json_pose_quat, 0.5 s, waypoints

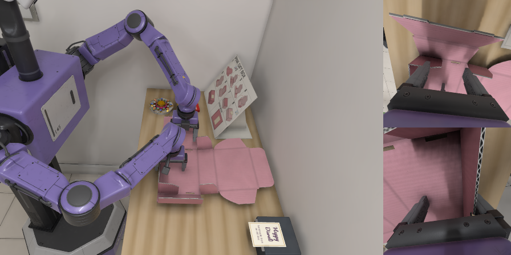R 511 3 17, -3 17 -98, -98 -20 0, 93. L 537 118 76, 0 0 -100, 98 19 0, 80. Base. Camera 623 -639 840, -5 73 -68, 98 16 10
{"right": {"position": [0.511, 0.003, 0.017], "rotation": [0.055, -0.772, 0.629, 0.068], "gripper": 0.093}, "left": {"position": [0.537, 0.118, 0.076], "rotation": [0.001, -0.635, -0.772, 0.001], "gripper": 0.080}, "base": [0.000, 0.000, 0.000]}

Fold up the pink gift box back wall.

{"right": {"position": [0.511, 0.003, 0.009], "rotation": [0.055, -0.772, 0.629, 0.067], "gripper": 0.094}, "left": {"position": [0.605, 0.133, 0.111], "rotation": [-0.002, -0.634, -0.774, 0.002]}}
